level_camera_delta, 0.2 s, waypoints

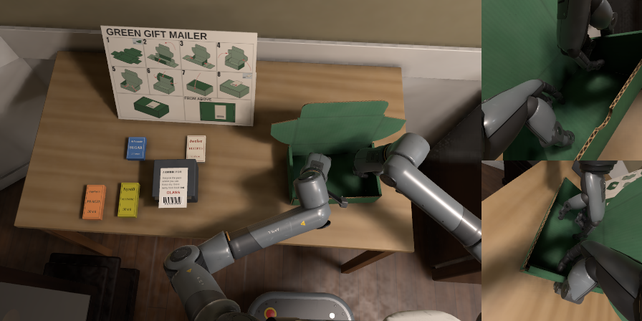R 352 1175 392, 33 94 2, -91 31 27, 6, tips 15 29 121, 25 58 121, 6 45 64, -14 44 57. L 204 1195 390, 1 100 0, -31 1 -95, 37, tips 15 -10 123, 27 -81 124, 6 -44 73, -13 -40 65. Base. Camera 1213, -1 94 35, 100 2 0

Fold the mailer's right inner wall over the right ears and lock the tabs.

R501504500498502500494t507534485i498482491m500500500r500499500 L497515500502499500498t502497500i499500500m500500500r500500499 B500500500
